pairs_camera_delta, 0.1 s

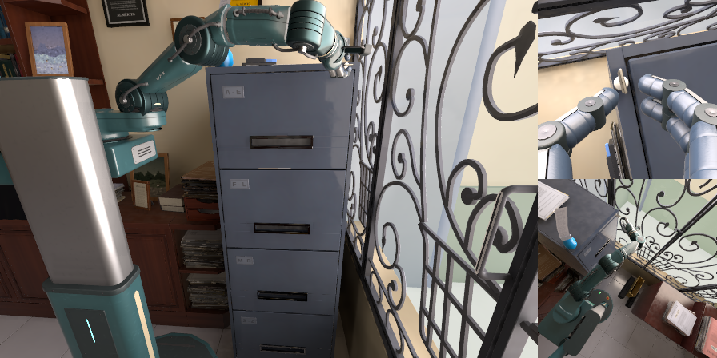R 198 -300 637, 57 -10 81, -15 96 22, 14, tips 0 -13 122, 10 14 123, -10 16 123. Camera 1357, -2 -94 -33

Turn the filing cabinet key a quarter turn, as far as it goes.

position x=-18 y=+13 z=-28 rotation rx=+0.0 ry=-0.2 rz=+0.0 grip=+19 thumb thumb_x=+0 thumb_y=-11 thumb_z=+0 index index_x=+0 index_y=+8 index_z=+0 middle middle_x=+0 middle_y=+8 middle_z=+0
